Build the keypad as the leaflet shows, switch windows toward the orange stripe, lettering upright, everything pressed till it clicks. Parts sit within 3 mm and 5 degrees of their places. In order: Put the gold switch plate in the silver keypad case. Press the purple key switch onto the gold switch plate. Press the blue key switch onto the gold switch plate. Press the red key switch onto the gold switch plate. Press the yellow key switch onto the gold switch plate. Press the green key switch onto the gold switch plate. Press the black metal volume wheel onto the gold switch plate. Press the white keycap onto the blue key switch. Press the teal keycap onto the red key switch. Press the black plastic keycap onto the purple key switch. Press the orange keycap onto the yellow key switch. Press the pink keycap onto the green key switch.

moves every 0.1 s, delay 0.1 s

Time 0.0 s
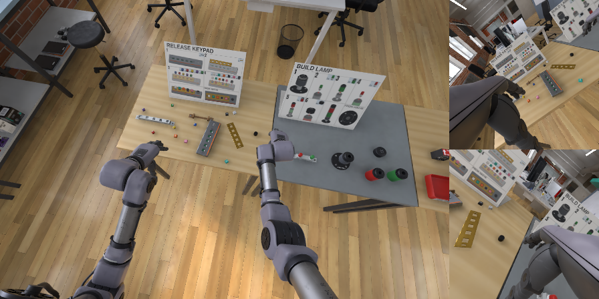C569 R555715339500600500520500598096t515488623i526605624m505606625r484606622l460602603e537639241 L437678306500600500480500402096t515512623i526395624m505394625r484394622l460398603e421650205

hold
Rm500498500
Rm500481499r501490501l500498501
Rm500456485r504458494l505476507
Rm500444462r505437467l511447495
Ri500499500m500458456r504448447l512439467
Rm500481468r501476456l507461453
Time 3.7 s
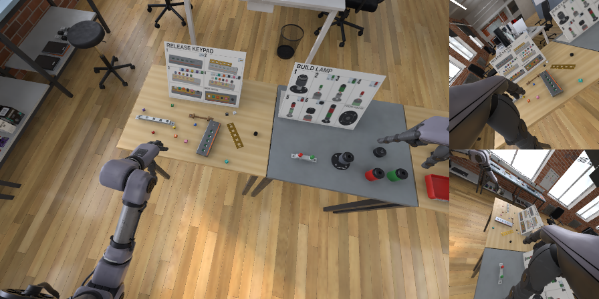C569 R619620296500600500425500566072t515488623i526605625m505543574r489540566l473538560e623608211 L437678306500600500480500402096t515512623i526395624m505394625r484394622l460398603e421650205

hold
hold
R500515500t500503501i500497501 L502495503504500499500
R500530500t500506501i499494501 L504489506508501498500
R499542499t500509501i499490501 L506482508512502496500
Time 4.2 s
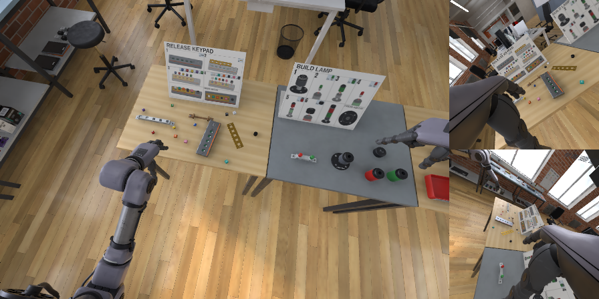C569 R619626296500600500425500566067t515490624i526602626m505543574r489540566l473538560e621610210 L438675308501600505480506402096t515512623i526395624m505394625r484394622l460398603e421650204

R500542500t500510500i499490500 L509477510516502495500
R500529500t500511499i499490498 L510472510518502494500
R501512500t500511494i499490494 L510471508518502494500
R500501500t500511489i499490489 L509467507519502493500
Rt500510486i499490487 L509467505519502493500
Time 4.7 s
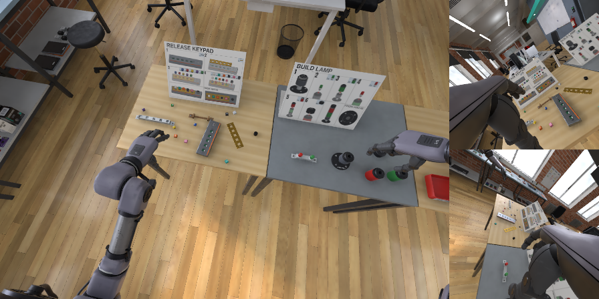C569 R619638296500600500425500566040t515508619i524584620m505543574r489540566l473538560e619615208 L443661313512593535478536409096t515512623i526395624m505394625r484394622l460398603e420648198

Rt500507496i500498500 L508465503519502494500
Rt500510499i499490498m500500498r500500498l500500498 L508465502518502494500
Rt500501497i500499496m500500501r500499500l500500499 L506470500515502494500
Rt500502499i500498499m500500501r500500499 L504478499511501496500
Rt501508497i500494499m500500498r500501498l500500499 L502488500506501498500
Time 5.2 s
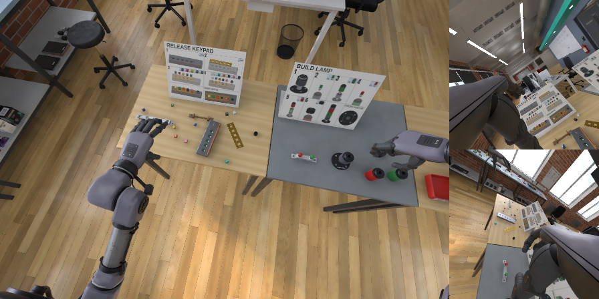C569 R619638296500600500425500566028t515517611i524576612m505543574r489540565l473538559e619615208 L446645315521579558480562424096t515512623i526395624m505394625r484394622l460398603e419646192

Rt500499498i500501498m500501500r500501501l500500501 L501496500
Rt500502499i500497497m500500499r500500501l500499500
Rt500506497i500493495m500500498r500500498l500500498
Rt500499499i500500499m500500501r500500501l500500501
Rt500495499i501505499
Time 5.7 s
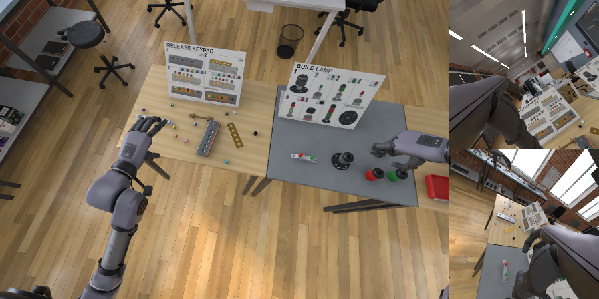C569 R619638296500600500425500566017t516524608i523569609m505544572r489540564l473538558e619615208 L447644315522577559480563425096t515512623i526395624m505394625r484394622l460398603e418646192

Rl500500502 B500500505
Rm500500501 B500501515
Rt500498500 B500502528
B500503539
B500503550
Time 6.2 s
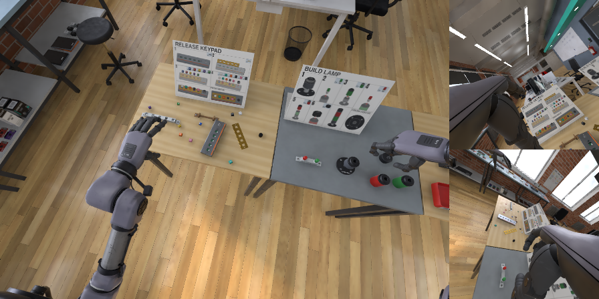C569 R619638296500600500425500566029t516516609i524577610m505544574r489540566l473537560e619615208 L447644315522577559480563425096t515512623i526395624m505394625r484394622l460398603e418646192

B500504560
B500505568
B499505574
B499505579
B500505582
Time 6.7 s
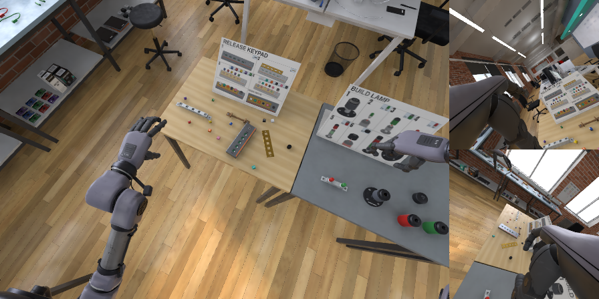C569 R619638296500600500425500566029t516516609i524577610m505544574r489540566l473537560e619615208 L447644315522577559480563425096t515512623i526395624m505394625r484394622l460398603e418646192

B500506583
B500506584
B499506581
B499505575
B500504569
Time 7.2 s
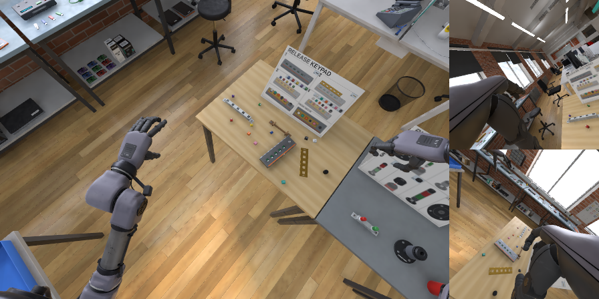C569 R619638296500600500425500566029t516516609i524577610m505544574r489540566l473537560e619615208 L447644315522577559480563425096t515512623i526395624m505394625r484394622l460398603e417646192

B500504561
B500503553
B500503541
R501500500 B500502529
B500501517
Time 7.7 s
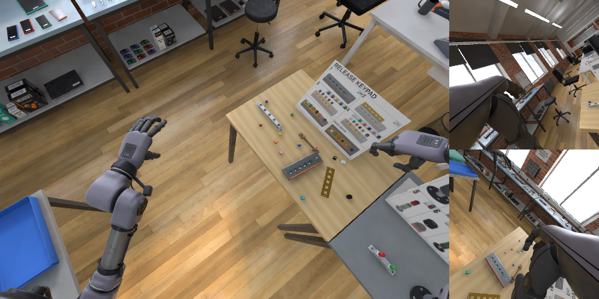C569 R619638296500600500425500566029t516516609i524577610m505544574r489540566l473537560e619615208 L447644315522577559480563425096t515512623i526395624m505394625r484394622l460398603e418646192

hold
hold
hold
hold
hold
R500502500 L500502500
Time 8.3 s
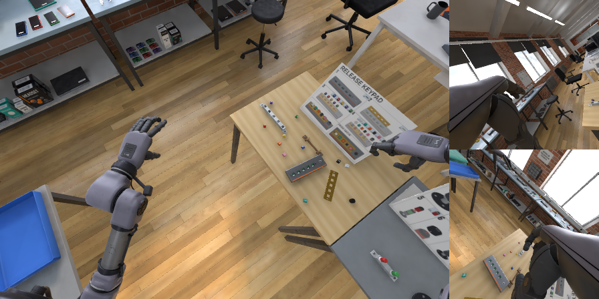C569 R619638296500600500425500566029t516516609i524577610m505544574r489540566l473537560e619615208 L447644315522577559480563425096t515512623i526395624m505394625r484394622l460398603e418646192

R500505500e500505500 L500505500e500505500
R500509500e500510500 L500509500e500510500
R500514500e500515500 L500514500e499515501
R500517500e500518500 L500517500e499518500
R500522500e500522500 L500522500e500521500
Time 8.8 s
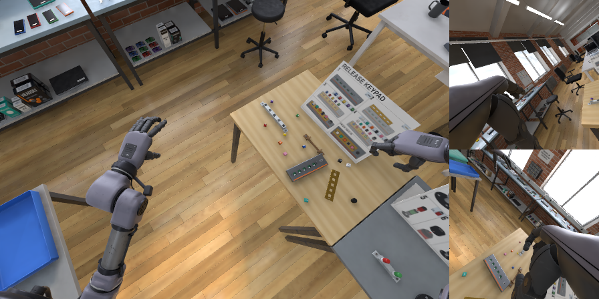C569 R619638296500600500425500566029t516516609i524577610m505544574r489540566l473537560e619615208 L447644315522577559480563425096t515512623i526395624m505394625r484394622l460398603e418646192

R500525500e499523500 L500525500e501522499
R500527500e498524499 L500527500e501522498
R500526500e499524499 L500527500e501522498
R500523500e500522500 L500522500e500521500
R500522500e500522500 L500522500e500522500
